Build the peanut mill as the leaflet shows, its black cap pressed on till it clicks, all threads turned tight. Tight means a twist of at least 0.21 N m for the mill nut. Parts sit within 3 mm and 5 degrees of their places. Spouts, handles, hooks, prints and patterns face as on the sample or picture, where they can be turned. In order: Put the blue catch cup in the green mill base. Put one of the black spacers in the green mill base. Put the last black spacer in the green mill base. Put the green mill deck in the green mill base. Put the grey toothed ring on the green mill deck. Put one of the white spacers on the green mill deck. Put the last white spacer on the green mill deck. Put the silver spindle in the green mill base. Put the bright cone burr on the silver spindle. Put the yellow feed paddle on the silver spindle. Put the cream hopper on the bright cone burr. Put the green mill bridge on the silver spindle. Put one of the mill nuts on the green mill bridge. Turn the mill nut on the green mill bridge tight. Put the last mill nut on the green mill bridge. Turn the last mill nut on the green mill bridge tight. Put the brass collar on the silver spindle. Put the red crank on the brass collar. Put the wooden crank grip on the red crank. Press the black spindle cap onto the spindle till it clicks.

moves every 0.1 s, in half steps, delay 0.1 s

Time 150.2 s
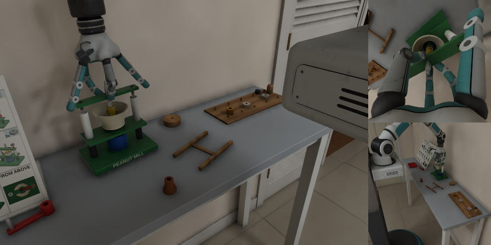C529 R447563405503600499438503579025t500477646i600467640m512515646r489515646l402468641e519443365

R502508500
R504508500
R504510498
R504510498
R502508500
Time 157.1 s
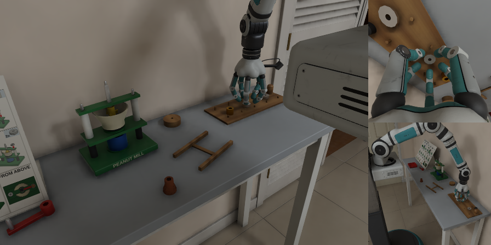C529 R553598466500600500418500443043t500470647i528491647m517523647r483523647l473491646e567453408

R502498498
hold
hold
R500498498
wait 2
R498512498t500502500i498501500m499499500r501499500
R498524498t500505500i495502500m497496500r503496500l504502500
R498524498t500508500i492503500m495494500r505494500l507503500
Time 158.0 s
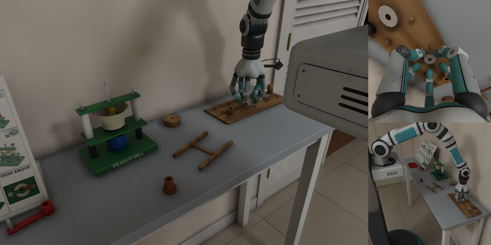C529 R552600466500600500418500443041t500472647i527491647m517523647r483523647l473491646e566455408

R500514498t500510500i490503500m494492500r506492500l510503500
Rt500506500i494502500m494491500l511503500
Rt500501500i494502499m498498500r504495500l505502500
Rt500504498i495502497m497496497r503497498l502501498
Rt500509496i489504495m494491494r506492495l508503495
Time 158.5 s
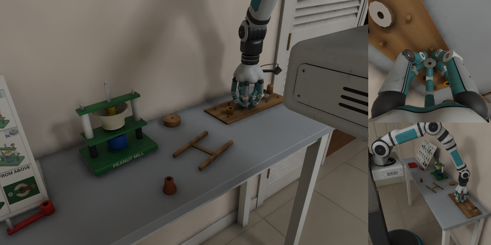C529 R552602466500600500418500443026t500479648i519494648m513517648r488516648l481493648e566456409

Rt500512494i484505491m491487491r509488491l514505492
Rt500513494i483505491m490486491r510487491l515505492
hold
Rt500512494m491486491l514506492
hold
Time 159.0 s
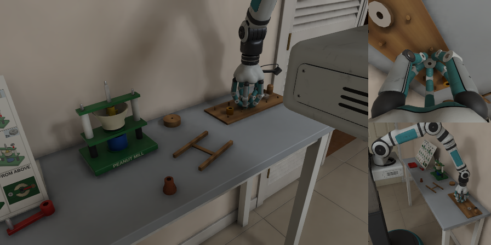C529 R552602466500600500418500443024t500480647i518494647m512517647r489516647l482493646e566456409

hold
R498480498
R494458495500498500500
R477436484500486500500
R455426472500474500500
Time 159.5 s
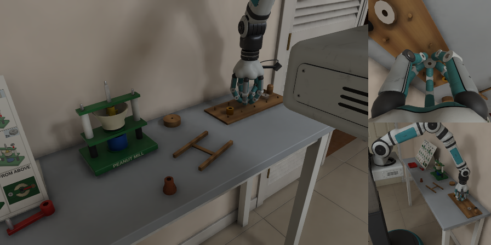C529 R550595465500600500420500439024t500480647i518494647m512517647r489516647l482494646e565450406

R437426463500464500500
R428434458500456500500
R424440454498454500500
R422442453498454500500
R420444453500454500500m492485492r509487492l513506492
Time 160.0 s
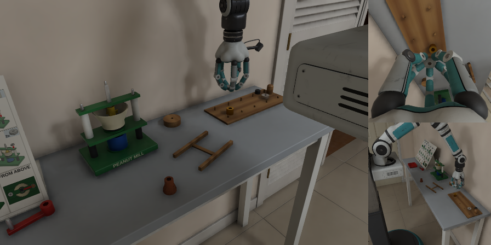C529 R530578454500600500449500414024t500480647i518494647m512517647r489516647l482494646e557437394

R419448451500454500500
R419450451500454500500
R418452451498454500500
R418454451498454502500
R418456451498454502500
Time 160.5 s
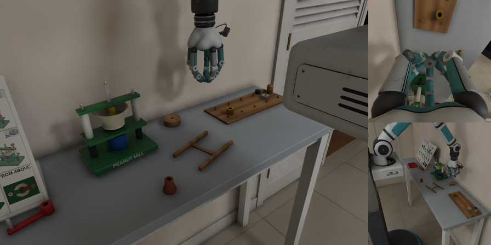C529 R508565441500600500490500401024t500481647i518494647m512517647r489516647l482494646e548429383

R415458449500454500500
R415460449500454500500
R415462449500454502500
R413464449498454502500
R413468449498454500500
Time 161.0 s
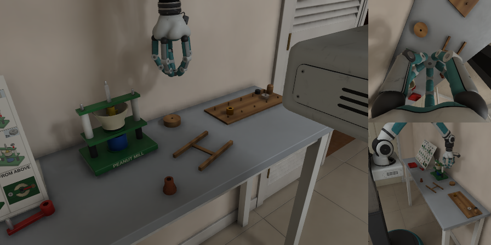C529 R484555428500600500532500405024t500481647i518494647m512517647r489516647l482494646e540427373

R413474447500454500500
R413484447500458502500
R418496451500466502500
R441516465498480500500
R468530481
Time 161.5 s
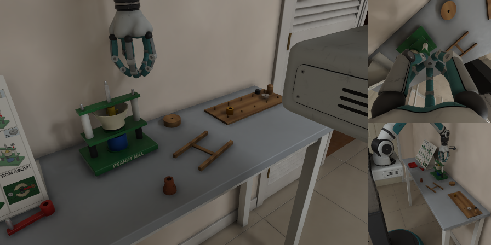C529 R462553415501600500562500421024t500481647i518494647m512517647r489516647l482494646e530431368

R491532493
R502522498
R504510498
hold
Ri483505490m491485491r508487492l512506493
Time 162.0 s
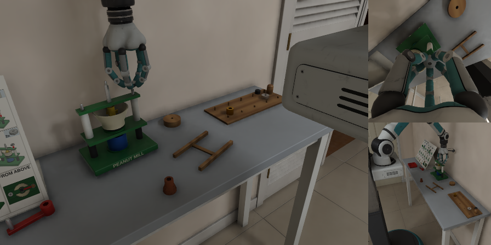C529 R461559414501600500562499421024t500481647i518494647m512517647r489516647l482494646e528434368

R504498500
hold
hold
R504496502
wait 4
R502502498
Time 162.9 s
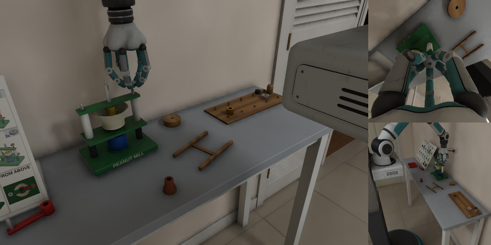C529 R461559415500600500562499421024t500481647i518494647m512517647r489516647l482494646e528434369

R502506498
R504508498
R504508500
R504508500
R502508500
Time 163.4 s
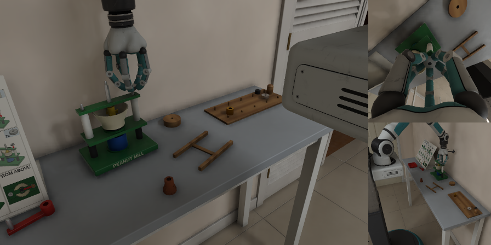C529 R461561414501600500562499421024t500481647i518494647m512517647r489516647l482494646e527436369

R502508500
R504508500
hold
hold
R504502500500512500500
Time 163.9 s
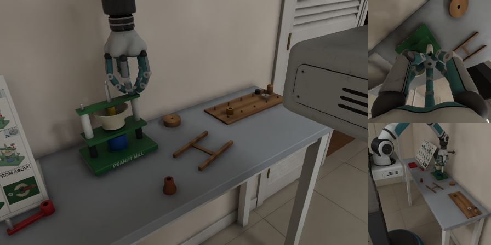C529 R461563414500600500562500421024t500481647i518494647m512517647r489516647l482494646e527436369

R504502500500540500500
R504502500500564500500
R504500500500574500500
R502500500500574500500
R502500498500576500500
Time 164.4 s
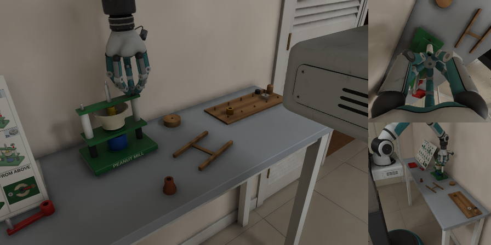C529 R461563414500600500514500401024t500481647i518494647m512517647r489516647l482494646e527436369

R504500498500576500500
R504500500500576500500t501512494r507486492l512504494
R502500500500576500500
R502502500502576500500
R502500500502574502500
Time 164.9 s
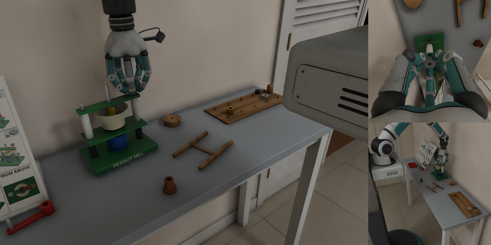C529 R461563414501600500447500415024t500481647i518494647m512517647r489516647l482494646e527436369

R502500500500574502500
R502500500500576500500
R502500500500576500500
R502500500500576500500t501512494m490485490l512505493
R502500500500576502500
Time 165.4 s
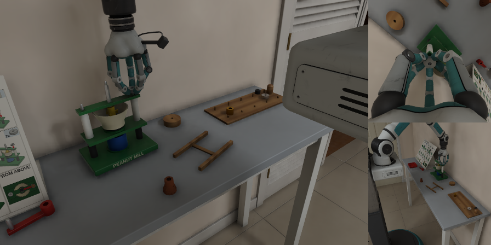C529 R461563414500600500405500467024t500481647i518494647m512516647r488516647l482494646e527436369

R502502500500574502500
R502500500500574500500
R502500500500576500500
R502500500500576500500
R502500500500574502500
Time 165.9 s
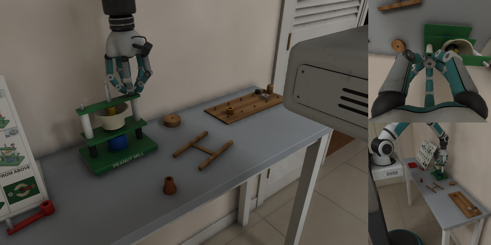C529 R461563414500600500406500535024t500480647i518494647m512516647r488515647l482493646e527436369

R502500500500574502500
R502500500500576500500
R502500500500576500500
R502500500500574500500
R502500500500574500500t501512494i484504491m492485491r509487492l512507493
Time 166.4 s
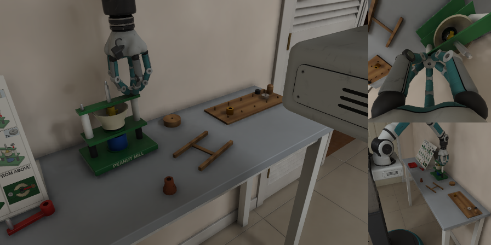C529 R461563414500600500449500586024t500480647i518494647m511516647r488515647l481493646e527436369

R502500500500576500500
R502500500502576502500
R502500500502574502500
R502500500500574500500
R502500500500576500500
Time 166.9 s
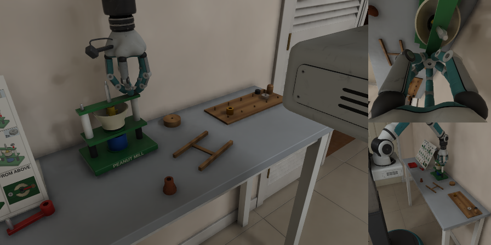C529 R461563414500600500515500599024t500480647i518494647m512516647r488516647l481494646e527436369

R502500500500576500500
R504500500500574502500
R504500500500574502500
R502500500500576500500
R502500500500576500500
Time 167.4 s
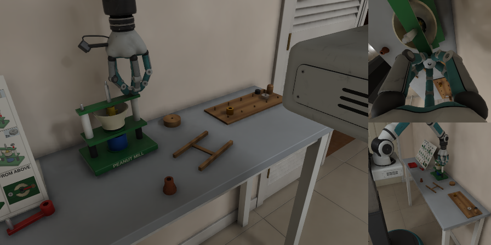C529 R461563414500600500575500566024t500480647i518494647m512516647r488516647l481494646e527436369

R502500500500574500500
R502500500500574500500
R502500500500574500500t501512493l513505493
R502500500502564500500
R504500500502536500500
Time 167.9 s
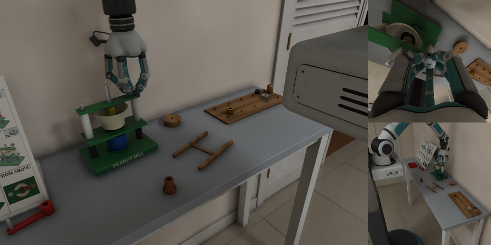C529 R461563414500600500600500507024t500480646i518494647m512516647r488516647l481494646e527436369

hold
hold
R502498500500496500500t501510495i487504493m492488493r507488493l511504494
R502498500500492500500t500504498i494502497m497495497r503495497l505502498
R502498500500486500500t500499500i500499500m501500500r500501500l499500500
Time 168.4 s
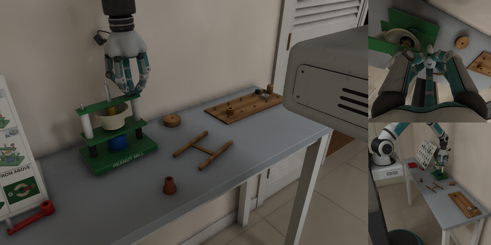C529 R461563414501600500600499505025t500480646i518494647m512517647r488516647l481493646e527436369

R502498500500478500500i500499500
R504498500500448502500t500499500i500499500m501500500r500501500
R504498500500414502500t500499500i501499500l499500500
R504498500500398500500t500498500i502499500m501502500r499501500l498500500
R502498500500394500500t500496500i505498499m502504500r497504499l496499499
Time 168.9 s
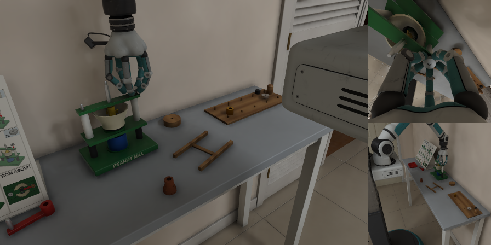C529 R461563414500600500582500557029t500478647i521493647m513518647r486518647l479493647e527436369

R502498500500394500500t500496500l496499500
R504496500500394500500r498503500
R504496500500392500500i501500500r500501500l499500500
R504498500498392500500
R502498500498394500500
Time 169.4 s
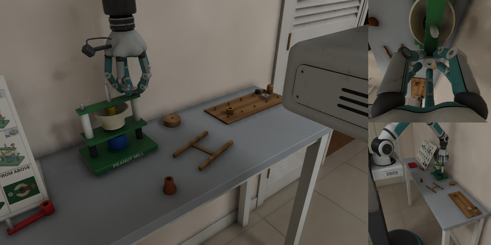C529 R461563414500600500498500600037t500474647i525492646m515521647r484521647l475492646e527436369

R502498500500394500500
R504498498500392500500
R504498498500392500500
R502498500500394500500
R502498500500394500500
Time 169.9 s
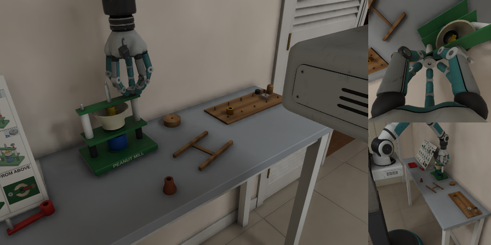C529 R461563414500600500416500554037t500474647i525492646m515521647r485521647l475492646e527436369

R504498500500394500500
R504498498500392500500
R504498500500392500500
R502498500500394500500
R502498500500394500500
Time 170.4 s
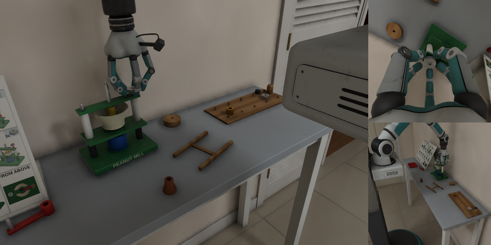C529 R461563415501600500409500460037t500474647i525492646m515521647r485521647l475492646e527436369

R502498498500394500500
R504498498500392500500
R504496500500392500500
R504496500500394502500
R504498500500394502500
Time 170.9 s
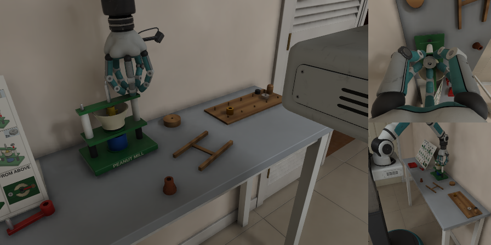C529 R461563414500600500483500401037t500474647i525492646m515521647r485521647l475492646e527436369

R504498500500394500500
R502498500502394500500
R502498500500396502500
R502498500500428500500
R504496500500470500500
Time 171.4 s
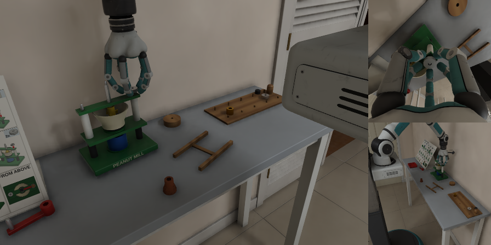C529 R461563415500600500565500424037t500474647i525492646m515521647r485521647l475492646e527436369

hold
hold
R502498500500504500500t500501500i499500500m499498499r500499500
R502498500500510500500t500505500i496501500m497495499r503496500l503501500
R504498500500516500500m497495500l504501500
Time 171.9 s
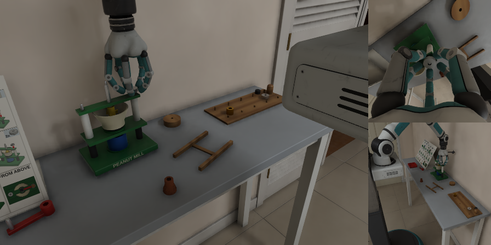C529 R461563414500600500565500424034t500475647i524492647m514520646r485520647l476492646e527436369

R504498500500524500500t500505500i495502500r503496500
R504498500500552502500t500504500i496502500m498497500r503496500l504501500
R502498500500582502500t500501499i499500499m499498499r501498499l501500500
R502498500500598500500t500505497i494502496m495494496r504493496l506502497
R502498500500604500500t500508495i488504493m491490493r507489493l511504494
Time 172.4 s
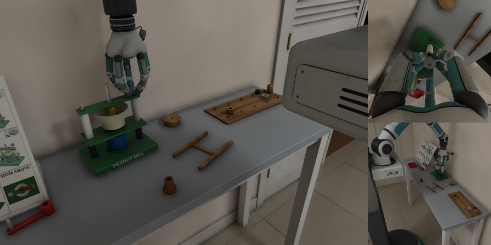C529 R461563414500600500515500401025t500480646i520493646m513516647r488517647l479493646e527436369

R502498500500606500500t500510495i487505493m489488491r508487492l514504492
R502496500500608500500m489489492
R502496500500608500500
R502496500500606500500i488504494m488489492
R502496500500606500500l512505494
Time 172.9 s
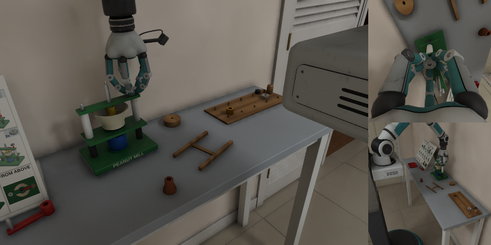C529 R461563414501600500426501433023t500481646i519494645m513515646r488516646l481493645e527436369

R502496500500608500500
R502496500500608500500
R502496500500608500500
R502496502502608500500m488490492r508489493l512505493
R502496502502606500500
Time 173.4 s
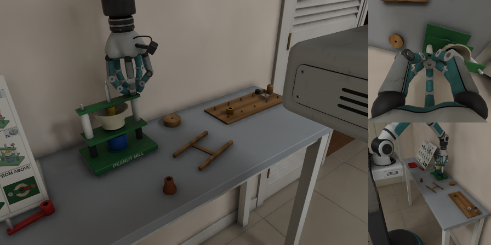C529 R461563414501600500403501525023t500481646i518494645m513515646r488516646l481493646e526437369

R502496502500606502500
R504496502500608502500
R504496502500608500500
R504496502500606500500i488503494m487491492
R504496502500606500500
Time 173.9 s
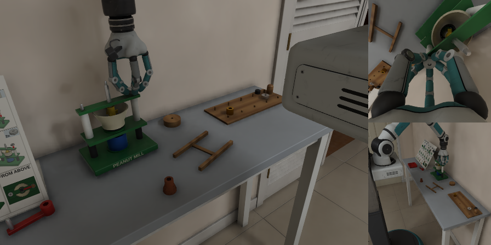C529 R461563414501600499466501594023t500481646i518494645m512515646r488516646l481493646e527437370

R504496500500608500500
R504496500500608500500
R504496500500608500500
R504496500502606500500
R504496500502606500500
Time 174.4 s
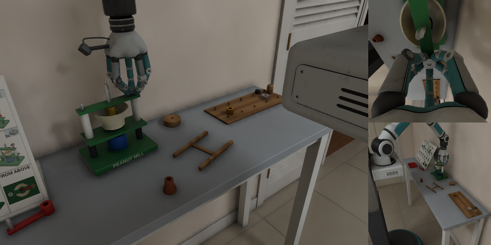C529 R461563414500600499559501580023t500481646i518494645m512515646r488516646l481493646e527436370

R504496500500608500500
R504496500500608502500
R504496500500604502500i489503494m487491492r509489492l513506493
R504496500500572500500
hold
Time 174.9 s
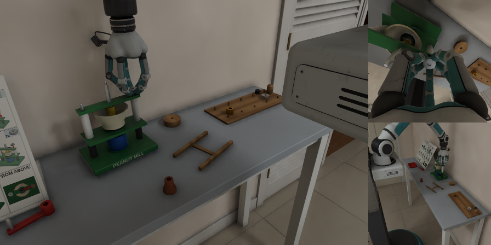C529 R461563415499600500600501505023t500481646i518494645m512515646r488516646l480493646e527436369

R504496500500506500500
hold
Rt500507497i491503496m490491494r508490494l511506494
R504496498500496500500t500503499i496501499m495497498r503496498l505502498
R504496498500494500500t500499500i501500500m500501500r500501500l500499500
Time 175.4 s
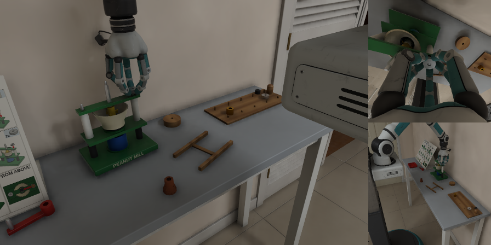C529 R461563414499600500600501503024t500480646i519494646m512516646r488516646l480493646e527436369

R504496500500488500500l499500500
R504498500500482500500m500501499r500501499
R504498500500454500500t500500499i500500499l499501499
R502498500500420500500t500498500i502499500m501502500r499502500l498500500
R502498500500400500500t500497499i502498499m502502500r498503500l497499499
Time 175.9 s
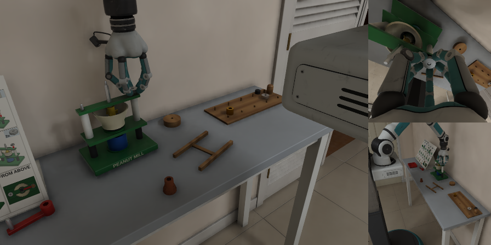C529 R461563415500600500593501537028t500478646i521494646m513517646r487518646l478492646e527436369

R502498498500394500500l498499500
R504498498500394500500t500499500i501499500r499501500l500499500
R504498500500394500500t500499501i501500501m501502501l500500501
R504498500500394500500t500499501i502500501r500500501
R502498500500394500500r499501501l499501501
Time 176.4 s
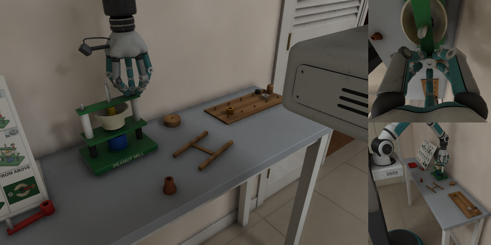C529 R461563414500600500522500598034t500475646i523492646m515520647r485520646l476491646e527436369

R502498500500392500500t500499500m501501500
R502496500500392500500
R504496500498394500500
R504498498498394500500
R504498500500394500500i501500501
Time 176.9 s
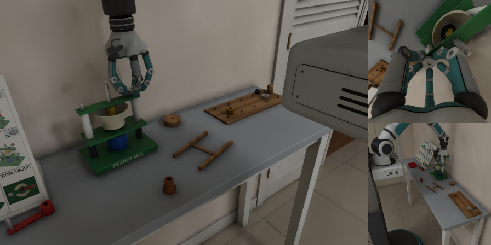C529 R461563414501600499431501572036t500474646i524492646m515521647r485521647l475492647e527437370

R502498500500394500500
R502498500500394500500
R504498498500392500500
R504498498500392500500
R504498500500394500500
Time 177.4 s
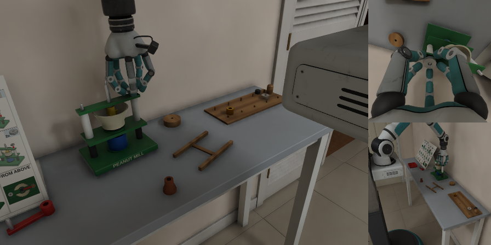C529 R461563414501600500402501482036t500474646i525492647m515521647r485521647l475492647e527437369

R502498500500394500500
R502496500500394500500
R502496500500394500500
R504498500500394500500
R504498500500392502500
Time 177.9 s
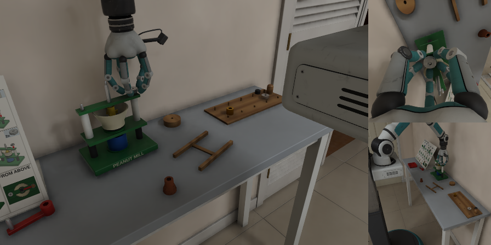C529 R461563414501600501459501409036t500474646i525492647m515521647r485521647l475492647e527436369

R504498500500392502500
R504498500500394500500
R502498500500394500500
R502496500500394500500
R504496500500420500500
